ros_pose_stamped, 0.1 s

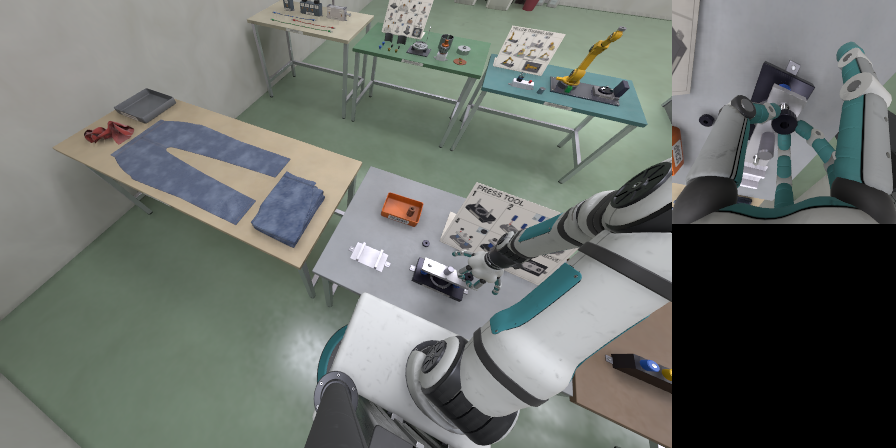R 445 -122 982, -1 0 -100, -87 50 0, 27, tips 0 -20 146, 89 -29 145, 13 18 146, -13 18 146, -89 -29 145. Base. Camera 4 215 1791, 46 22 -86, 42 -91 0
pose: {position: {x: 0.4451, y: -0.1216, z: 0.9820}, orientation: {x: 0.501, y: -0.865, z: 0.000, w: 0.003}}
gripper: {position: 0.0268}
thumb: {thumb_x: 0.0000, thumb_y: -0.0205, thumb_z: 0.1456}
index: {index_x: 0.0890, index_y: -0.0287, index_z: 0.1454}
middle: {middle_x: 0.0129, middle_y: 0.0175, middle_z: 0.1456}
ring: {ring_x: -0.0125, ring_y: 0.0179, ring_z: 0.1459}
little: {little_x: -0.0888, little_y: -0.0288, little_z: 0.1451}
base: {forward: 0.0000, left: 0.0000, turn_left: 0.000}

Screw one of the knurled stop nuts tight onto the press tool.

pose: {position: {x: 0.4456, y: -0.1225, z: 0.9803}, orientation: {x: 0.501, y: -0.865, z: 0.000, w: 0.004}}
gripper: {position: 0.0119}
thumb: {thumb_x: 0.0000, thumb_y: -0.0100, thumb_z: 0.1400}
index: {index_x: 0.0889, index_y: -0.0286, index_z: 0.1454}
middle: {middle_x: 0.0067, middle_y: 0.0087, middle_z: 0.1406}
ring: {ring_x: -0.0060, ring_y: 0.0098, ring_z: 0.1410}
little: {little_x: -0.0889, little_y: -0.0289, little_z: 0.1450}
base: {forward: 0.0002, left: 0.0000, turn_left: 0.000}
